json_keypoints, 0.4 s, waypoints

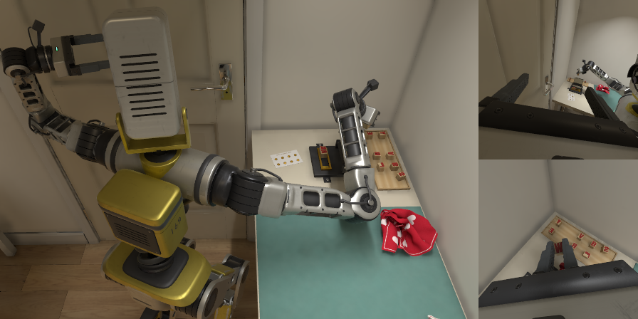R 544 -429 168, 63 -31 -71, -33 -94 12, 17. L 215 267 444, 70 -71 -7, -71 -69 -12, 110. Base. Camera -474 -446 974, 63 29 -72, 40 -92 -2
{"right": {"points": [468.4, -391.2, 252.9, 550.0, -411.4, 165.3, 537.8, -445.8, 169.7]}, "left": {"points": [130.6, 352.2, 452.9, 168.9, 222.2, 436.9, 261.2, 312.4, 452.0]}, "base": [0.0, 0.0, 0.000]}

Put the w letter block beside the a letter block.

{"right": {"points": [447.5, -290.6, 245.6, 505.2, -363.8, 169.3, 490.3, -376.7, 173.1]}, "left": {"points": [130.6, 352.2, 453.0, 168.8, 222.2, 437.0, 261.2, 312.5, 452.1]}, "base": [-0.1, 0.0, 0.000]}
